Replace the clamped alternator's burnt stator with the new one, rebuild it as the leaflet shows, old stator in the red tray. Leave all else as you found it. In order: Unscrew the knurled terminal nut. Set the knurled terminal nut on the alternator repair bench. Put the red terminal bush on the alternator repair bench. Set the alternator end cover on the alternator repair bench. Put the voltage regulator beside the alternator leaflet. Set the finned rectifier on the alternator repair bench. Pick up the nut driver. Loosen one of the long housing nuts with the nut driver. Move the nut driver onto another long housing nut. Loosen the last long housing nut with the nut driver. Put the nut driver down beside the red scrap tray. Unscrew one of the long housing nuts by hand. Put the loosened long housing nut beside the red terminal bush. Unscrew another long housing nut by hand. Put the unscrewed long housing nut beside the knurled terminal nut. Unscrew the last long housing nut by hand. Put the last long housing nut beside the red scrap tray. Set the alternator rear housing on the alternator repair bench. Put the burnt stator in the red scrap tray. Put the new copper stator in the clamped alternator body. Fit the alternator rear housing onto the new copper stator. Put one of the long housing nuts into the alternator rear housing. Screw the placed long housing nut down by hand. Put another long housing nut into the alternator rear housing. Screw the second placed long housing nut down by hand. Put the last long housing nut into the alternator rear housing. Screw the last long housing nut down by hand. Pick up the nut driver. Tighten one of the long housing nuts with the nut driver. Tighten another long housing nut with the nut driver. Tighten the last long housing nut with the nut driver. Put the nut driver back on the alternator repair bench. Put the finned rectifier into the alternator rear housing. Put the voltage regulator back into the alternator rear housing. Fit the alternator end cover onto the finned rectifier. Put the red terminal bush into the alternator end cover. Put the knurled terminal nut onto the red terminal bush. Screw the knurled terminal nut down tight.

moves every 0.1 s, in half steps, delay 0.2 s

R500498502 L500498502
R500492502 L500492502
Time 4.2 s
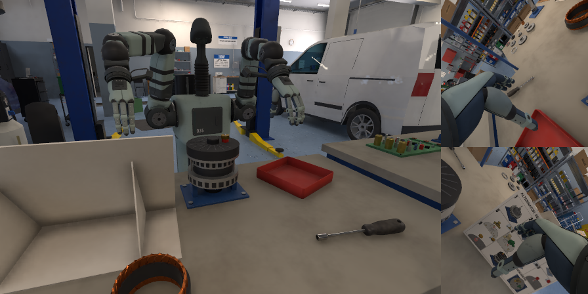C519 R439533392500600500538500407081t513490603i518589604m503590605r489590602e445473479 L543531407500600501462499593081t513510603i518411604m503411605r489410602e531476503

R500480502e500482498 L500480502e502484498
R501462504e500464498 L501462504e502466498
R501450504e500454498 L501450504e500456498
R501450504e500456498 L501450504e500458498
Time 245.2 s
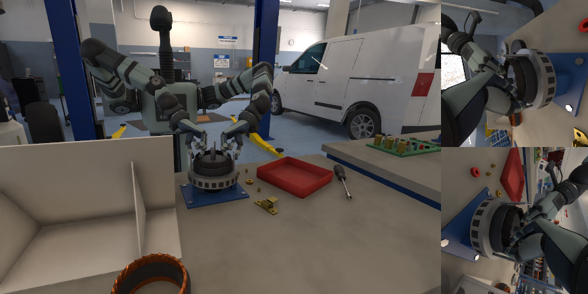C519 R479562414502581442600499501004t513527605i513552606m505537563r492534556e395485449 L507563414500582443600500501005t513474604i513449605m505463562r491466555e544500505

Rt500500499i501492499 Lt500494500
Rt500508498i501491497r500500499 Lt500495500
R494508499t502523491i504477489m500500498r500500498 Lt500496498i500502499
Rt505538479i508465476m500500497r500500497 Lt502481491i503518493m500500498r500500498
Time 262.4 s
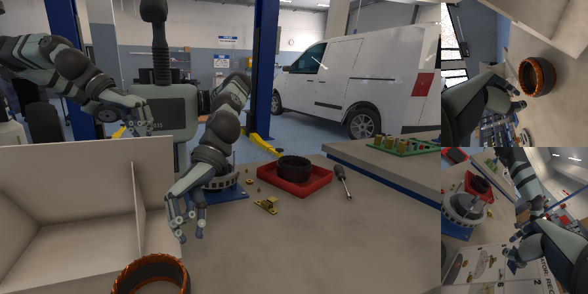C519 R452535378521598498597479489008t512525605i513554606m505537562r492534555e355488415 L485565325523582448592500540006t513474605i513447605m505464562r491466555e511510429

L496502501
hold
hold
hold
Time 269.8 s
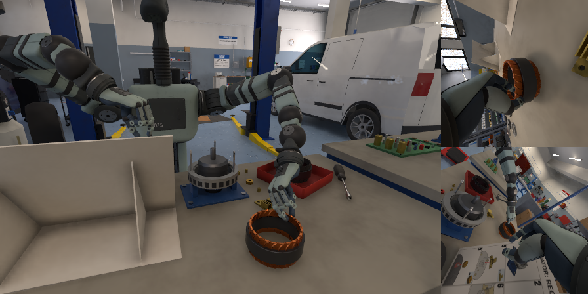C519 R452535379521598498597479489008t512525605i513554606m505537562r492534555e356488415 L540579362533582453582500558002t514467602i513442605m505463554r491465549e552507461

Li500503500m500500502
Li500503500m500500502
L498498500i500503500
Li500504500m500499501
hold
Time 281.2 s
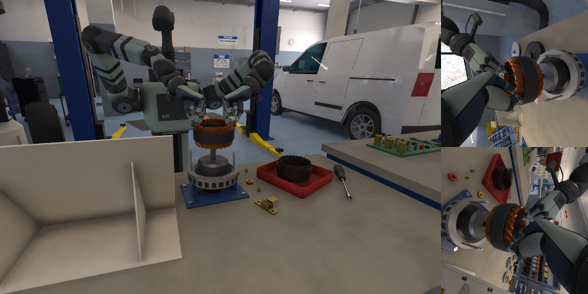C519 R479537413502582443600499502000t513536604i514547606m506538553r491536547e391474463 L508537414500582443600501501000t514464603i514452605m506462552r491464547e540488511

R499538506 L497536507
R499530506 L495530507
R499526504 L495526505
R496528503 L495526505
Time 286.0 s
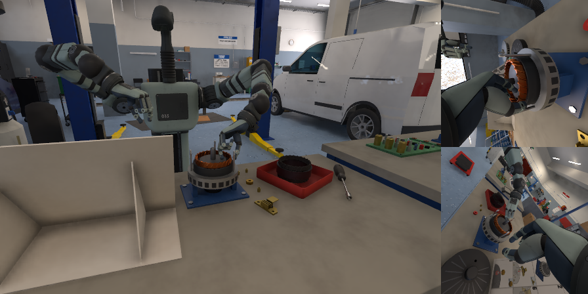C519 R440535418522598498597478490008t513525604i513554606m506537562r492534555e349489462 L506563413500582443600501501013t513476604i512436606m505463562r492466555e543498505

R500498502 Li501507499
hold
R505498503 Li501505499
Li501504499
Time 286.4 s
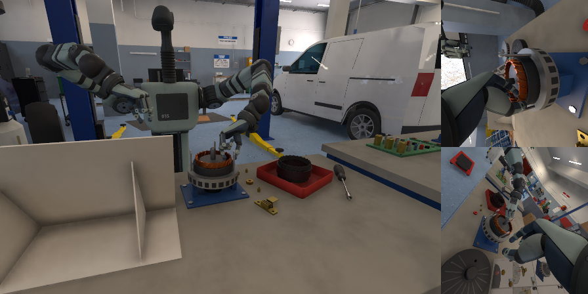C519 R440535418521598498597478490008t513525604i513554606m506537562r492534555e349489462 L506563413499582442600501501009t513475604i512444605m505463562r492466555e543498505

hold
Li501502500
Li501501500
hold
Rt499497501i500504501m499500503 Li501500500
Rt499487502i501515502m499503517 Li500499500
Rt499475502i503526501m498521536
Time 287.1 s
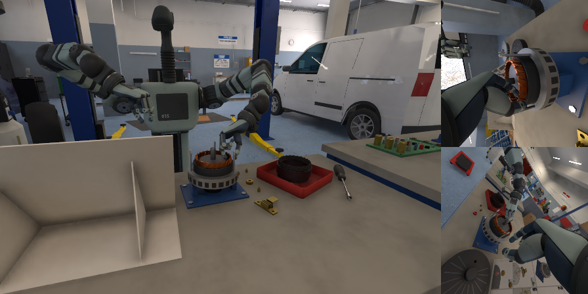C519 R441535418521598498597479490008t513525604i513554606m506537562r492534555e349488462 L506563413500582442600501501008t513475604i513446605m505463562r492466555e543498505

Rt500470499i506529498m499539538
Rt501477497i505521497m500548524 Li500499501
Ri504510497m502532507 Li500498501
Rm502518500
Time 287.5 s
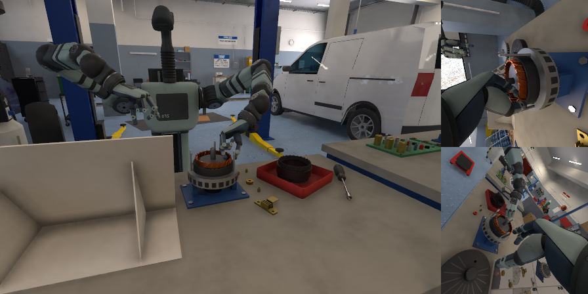C519 R441535418521598498597479490062t512498605i517583606m503563603r492534555e349488462 L506563413500582442600501501008t513475604i513446605m505463562r492466555e543498505

hold
Li500497501
Rm500501500
R498500500500502500500t500505501i501501500m500498500 L500502502
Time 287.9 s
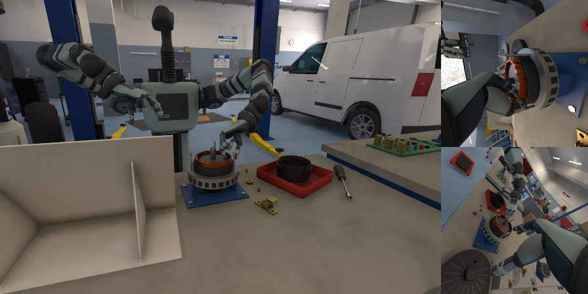C519 R441534418521598498597478490081t513490603i519586605m505589605r492534555e349488462 L506563413500582442600501501008t513475604i513446605m505463562r492466555e543498505

R485508497500508502500t500508501i501497500m500495500 L500484502i500497500
R470518492501516504500t500511501i500494500m500492500 L500462502i500497500
R450528486501524504500t500511500i500491500m500490500 L501440504502496500500i500500499e497482513
R437536482501530506500t500511500i500490500m500489500 L504434509502492500500i500502500
R430542478501534506500t499504500i500491500m500489500 L514446518506482501500i500503500
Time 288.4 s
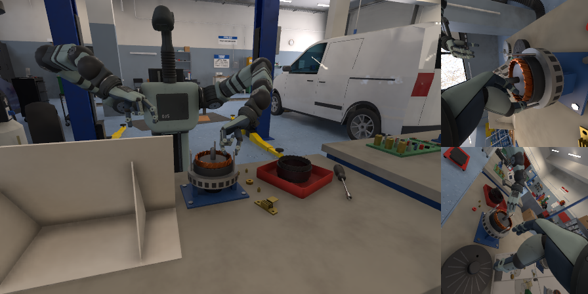C519 R437537416519598497596480482069t513500605i520580606m506583605r492534555e348489463 L507558413500582443600501501010t513475604i513443606m505463562r492466555e542496506

R430544476502536508500t500504500i500497500m500495500 L523466522510472500500
R428546476504536507500i500497500m500495500 L528482527513466502500
R428546476504536507500t500511499m500496499 L528486529513466503500
R427546474504538507500t499500500i500501500m500499500 L528486529513466505500
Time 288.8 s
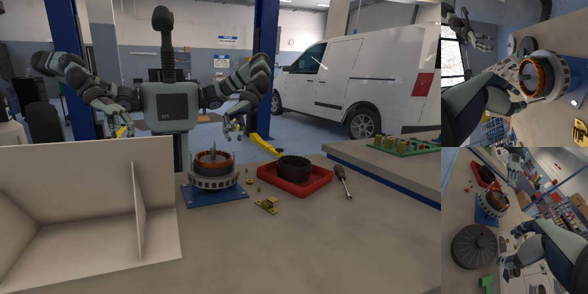C519 R424545412515599494591484461053t513507605i520571606m505572605r492534555e340493467 L509548416507584447599501513008t513475604i513445605m505463562r492466555e542491511

R428546476504538507500t500502500i500500499m500498500 L528486527513464505500
R428544476503536505500t500496500i500499499m500500501e477530507 L528486527513464505500
R428544476505536505500t500498500e480530504 L528486527513466505500
R427544474505536505500m500501500e484526503 L528488527511466506500
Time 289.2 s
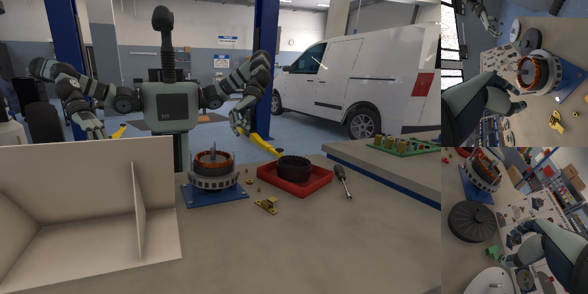C519 R407557406508600494576491436046t512511605i520571605m505569605r492534555e334499470 L517546422517590460591501541008t513475604i513446605m505463562r492466555e543488518

R429544474505536505500e490522500 L528488529512464508500
R432542477505536505500 L530486528510464508500
R436540478505534505500 L530486528510466508500
R450532484505526503500 L530488528510466510500
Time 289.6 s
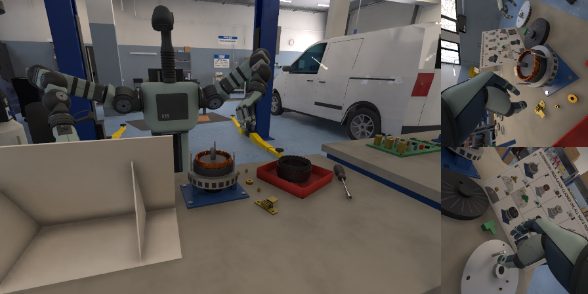C519 R391566401503600497557496418048t512509605i520569605m505570605r492534555e329505471 L523543428521594473577501563008t513475604i513446605m505463562r492466555e544486523

R465522489502518502500 L530488527510464510500
R481510496 L530488528508464511500
L530486528508466511500e506504519
L530486528506466511500
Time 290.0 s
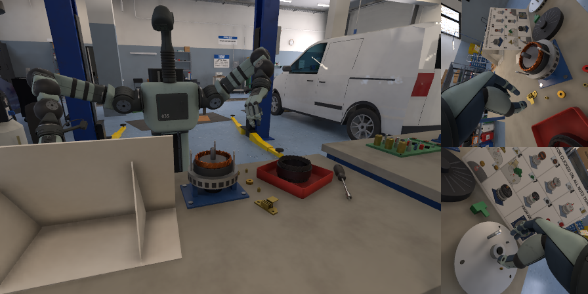C519 R382573397501600500542499409048t512509605i520569605m505570605r492534555e328508471 L529541434520597485559500581008t513475604i513446605m505463562r492466555e545485528

L532486528507464513500
L530488528505464513500
L530488528504466511500
L531486530504466511500
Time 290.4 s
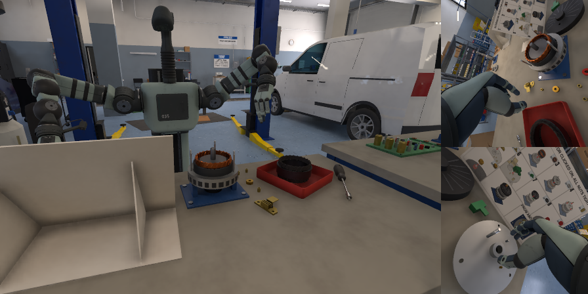C519 R381573397501600500542499409048t512509605i520569605m505570605r492534555e328508472 L535538439515599493539500592008t513475604i513446605m505463562r492466555e546485533

L531486530503466514500
L530488528501466514500e512512518
L528490525502470512500e515518511
L522492520502476508500e511516506
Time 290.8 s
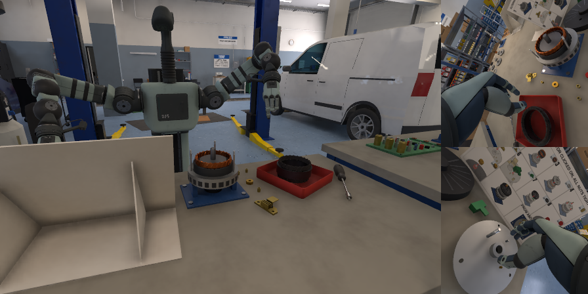C519 R381573397501600500542499409048t512509605i520569605m505570605r492534555e328508472 L542536446505600499511500599008t513475604i513446605m505463562r492466555e547486539

L515494515501482506500e509512504
L508496511
L503498505500496500500
hold
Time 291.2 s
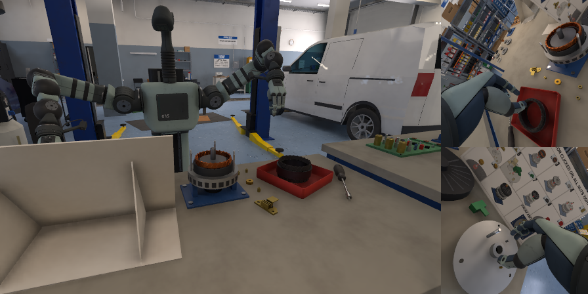C519 R381573397501600500542499409048t512509605i520569605m505570605r492534555e328508472 L546534449500600500496499600008t513475604i513446605m505463562r492466555e550489541

L498498502500500500500
R500502502
R498516500500502500500
R498534500
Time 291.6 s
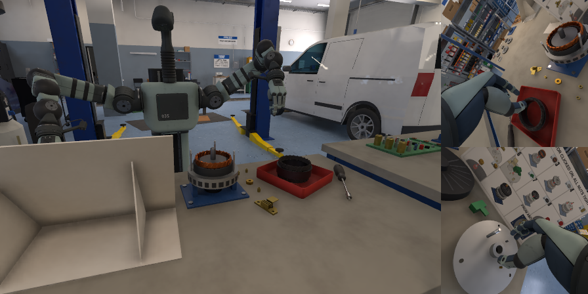C519 R381573397501600500542499409048t512509605i520569605m505570605r492534555e328508472 L546534450500600501494499600008t513475604i513446605m505463562r492466555e550489541

R498540500
R498540500
R498532500500500500500
R500526502
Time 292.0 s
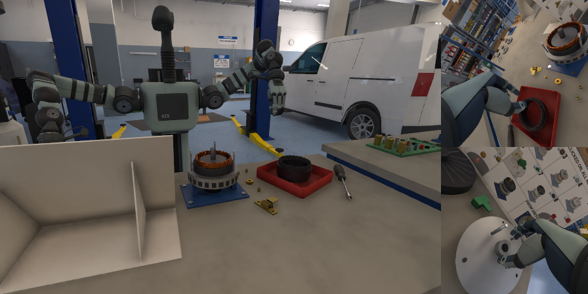C519 R381579397501600500541500409048t512509605i520569605m505570605r492534555e328510470 L546534450500600501494499600008t513475604i513446605m505463562r492466555e550489541

R500514502
hold
hold
Rt500501500i500498500m499499500
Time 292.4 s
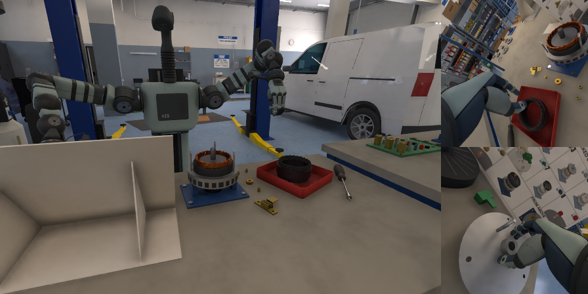C519 R381584397501600500541500409048t512509605i520569605m506569605r492534555e328511469 L546534450500600501494499600008t513475604i513446605m505463562r492466555e550489541

Rt500505500i500495500m500495500
hold
R498500502t500505500i500495500m500495500
Rt500505500i500495500m500495500
Rm500495500
Rt500504500i500496500m500495500
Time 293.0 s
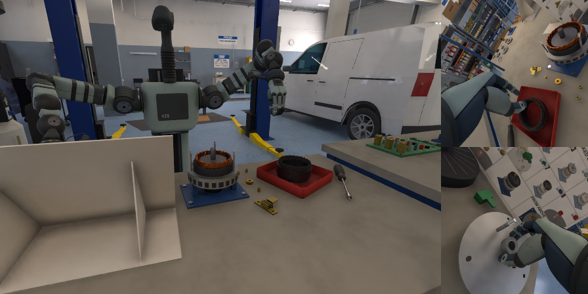C519 R381584397501600500541500409039t513513605i520564605m506564605r492534555e328511469 L546534450500600501494499600008t513475604i513446605m505463562r492466555e550489541

Rt500505500i500496500m500495500
Rt500505500i500496500m500501500
Rt500505500i500496501
Rt500504499i500500501m500498499
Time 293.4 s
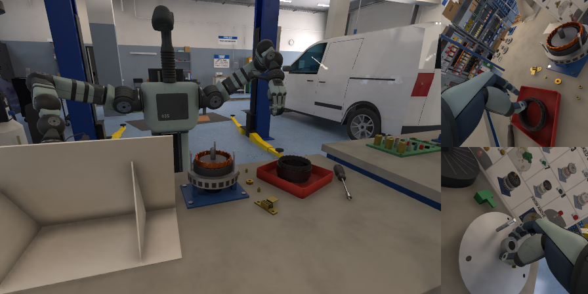C519 R381584397501600500541500409031t513516605i520559605m506560605r492534555e328511469 L546534450500600501494499600008t513475604i513446605m505463562r492466555e550489541

Rt501511498i499496499m499493499r500500499
Rt502519495i499492497m499489497r500500497
Rt502522494i499490497m499489497
Rt502523493i499490497m500489496
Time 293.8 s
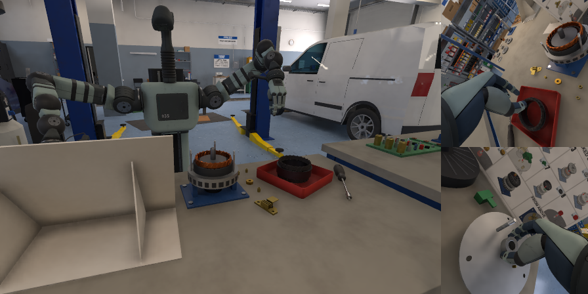C519 R381584397501600500541500409028t512518605i520558606m505559605r492534555e328511469 L546534450500600501494499600008t513475604i513446605m505463562r492466555e550489541

Rr500500498
Ri498490497r500500498
Rr500500498
hold
R500498502r500500498
R502480502
R507456503
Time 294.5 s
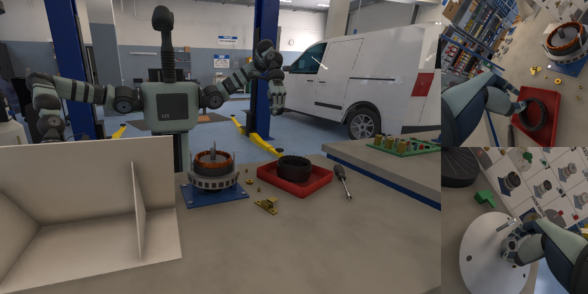C519 R381584397501600500541500409026t513519604i520557605m505558605r492534550e328511469 L546534450500600501494499600008t513475604i513446605m505463562r492466555e550489541

R532430506498498500500r500501498
R560416512498496500500
R577414515500496500500
R580420514500496500500e549440482
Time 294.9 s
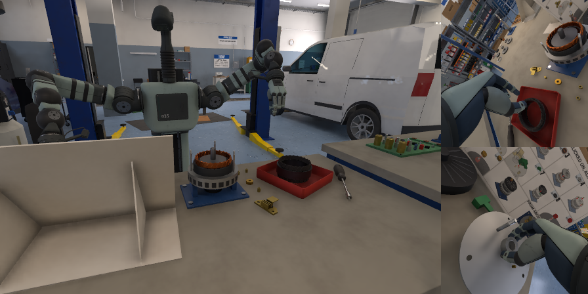C519 R382580397501600500541500409026t513519604i520557605m505559605r492534549e329508470 L546534449500600501494499600008t513475604i513446605m505463562r492466555e550489541

R582422514500496500500r499501499
R581422516500496500500
R581422516500496498500
R581422516500496498500
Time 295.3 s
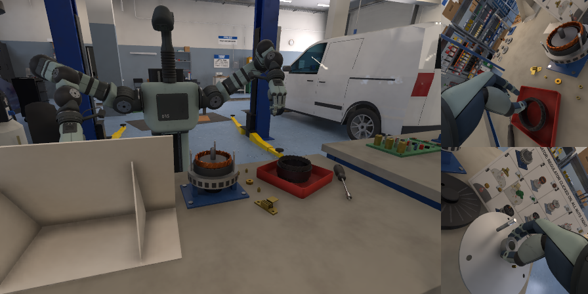C519 R400561399500600500544500410026t513519604i520557605m505559605r492535547e339495466 L546534449500600501494499600008t513475604i513446605m505463562r492466555e550489541

R581422516500496500500
R580424514500496500500
R585432515500494500500
R589440516
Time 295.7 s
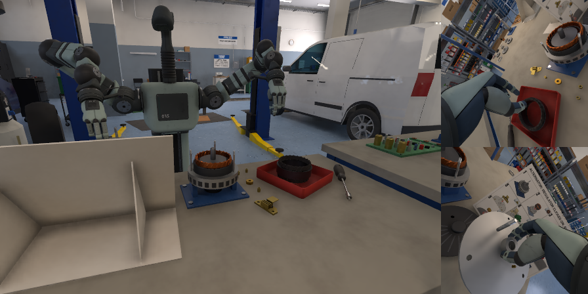C519 R417546402500600500547500411026t513519604i520557605m505559605r491536546e352483466 L546534450500600501494499600008t513475604i513446605m505463562r492466555e550489541

R596452519500496498500
R602466520500494498500e581482487
R604484519500494500500
R604498518500496500500t501521494i499489497
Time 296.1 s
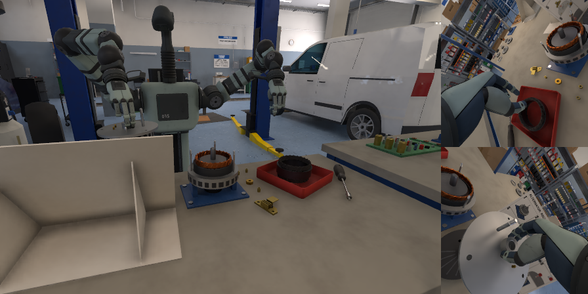C519 R436534405501600500549500413026t513519604i520557605m505559605r491536546e367474466 L546534450500600501494499600008t513475604i513446605m505463562r492466555e550489541

R604510518500496498500
R604516518500496498500
R602520518500496498500
R600522518498496500500
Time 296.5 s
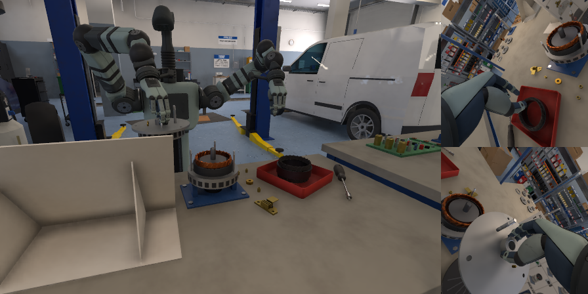C519 R458533408500600501552500415026t512519604i520557605m505559605r491536546e386473463 L546534450500600501494499600008t513475604i513446605m505463562r492466555e550489541

R598522519498496500500
R591520518500496498500
R572514514
R547508509500498498500
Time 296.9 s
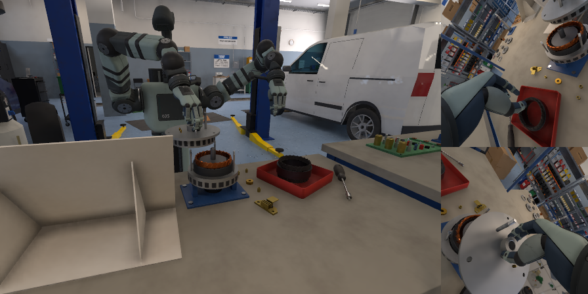C519 R478538410500600500555500416026t512519604i520557605m505559605r491536546e405476463 L546534450500600501494499600008t513475604i513446605m505463562r492466555e550489542

R522500506
R505496503
hold
hold
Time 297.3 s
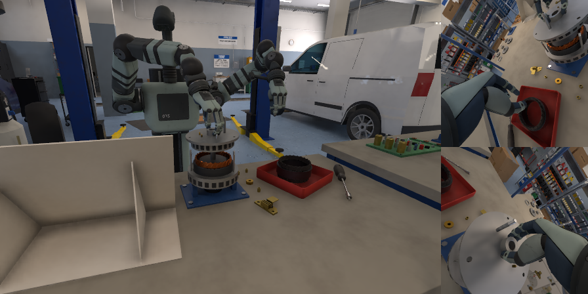C519 R492542412501600500556500417026t512519604i521557605m505559605r491536546e416480464 L547534450499600501494499600008t513475604i513446605m505463562r492466555e550489541

hold
hold
hold
R492496502
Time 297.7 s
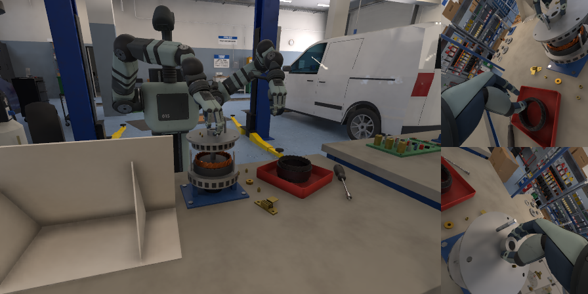C519 R493542413501600500556500417026t512519604i521557605m505559605r491536546e416480464 L546534450499600501495499600008t513475604i513446605m505463562r492466555e550489541

hold
R494494501
hold
hold
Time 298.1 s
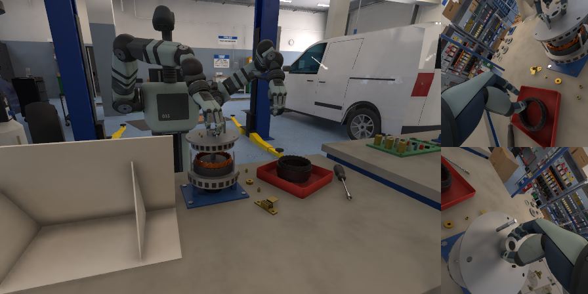C519 R492542412501600500556500417026t512519604i521557605m505559605r491536546e416480463 L546534450499600501494499600008t513475604i513446605m505463562r492466555e550489541

R498500502497502505500
R500506502495504507500
R502510502495504505500
R500512502
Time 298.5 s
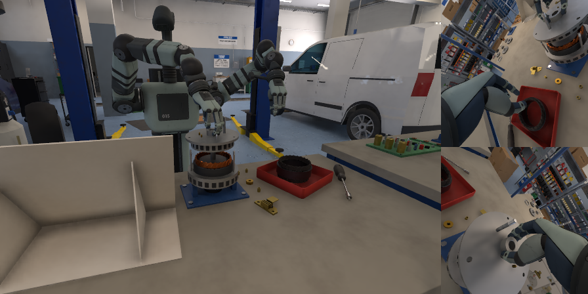C519 R492542412500600499556500417026t512519604i521557605m505559605r491536546e416480464 L546534450499600501494499600008t513475604i513446605m505463562r492466555e550489541

R496514503t503521494i498489497e506514489 L496498501
R496514501
R496506501
hold
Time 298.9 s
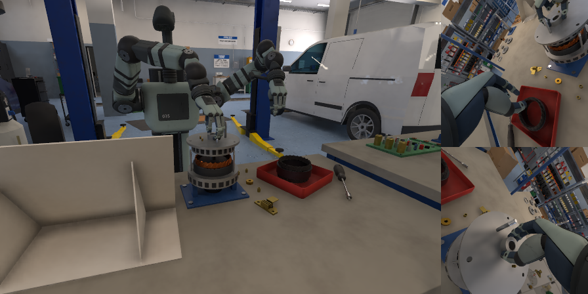C519 R493546412497600497554499416026t512519604i520557605m505559605r491536546e419482464 L546534450499600501494499600008t513475604i513446605m505463562r492466555e550489541

hold
hold
R496506503
R496518501
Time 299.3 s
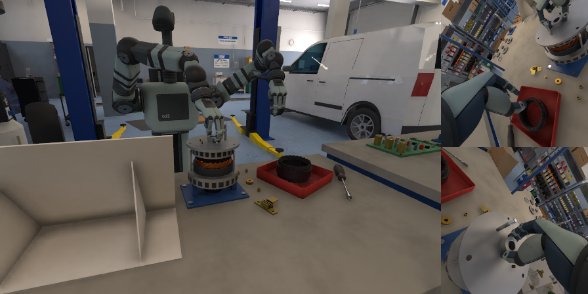C519 R493547412497600497554499416026t513519604i520557605m505558605r491536546e419482463 L546534449499600501494499600008t513475604i513446605m505463562r492466555e550489541

R496524501
R496522503
R496520503
R496518503
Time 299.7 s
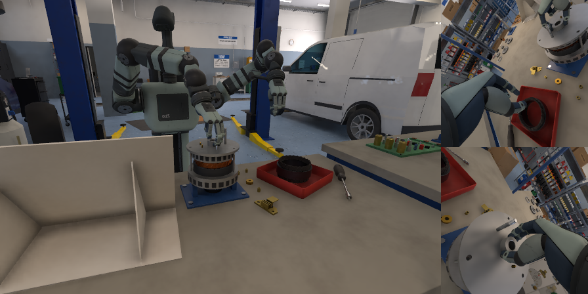C519 R493551412497600497555499416026t513519604i520557605m505558605r491536546e419484462 L546534449499600501494499600008t513475604i513446605m505463562r492466555e550489541

R496510503
hold
hold
R498500502t501511497i499494498m500494498
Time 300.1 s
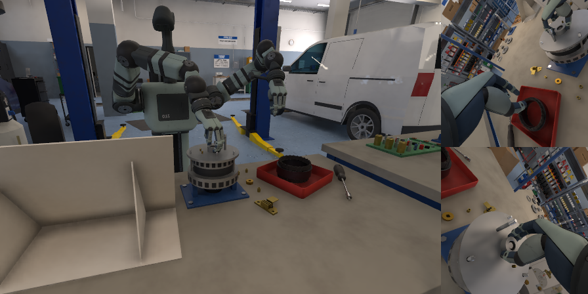C519 R493555412497600497554499416026t513519604i520557605m505558605r491536546e419485460 L546534449499600501494499600008t513475604i513446605m505463562r492466555e550489541

Rt500499500i500499500m500499500
Ri500501500m500501500
Ri500501500
R496500503t501500500i500501500m500501500
Ri500501500m500501500
Rt500495500i500506500m500505500
Rt500492500i499510500m500509500r500499504
Rt500488500i499511500m500511500r501498505
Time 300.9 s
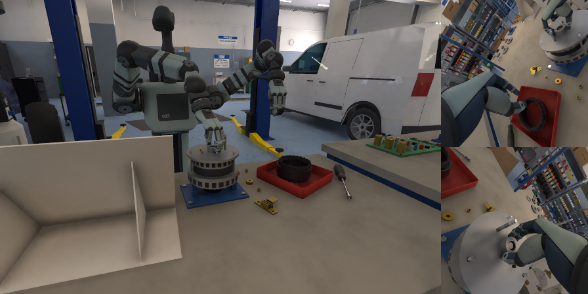C519 R493555412497600497555499416031t512517604i521559605m505561606r491536546e419485460 L546534450499600501494499600008t513475604i513446605m505463562r492466555e550489541

Rt501488499i500508500r501498506
Rt501490499m500506499r500499505
Rt500496500i500502500r500500504
Rt500502501m500505500
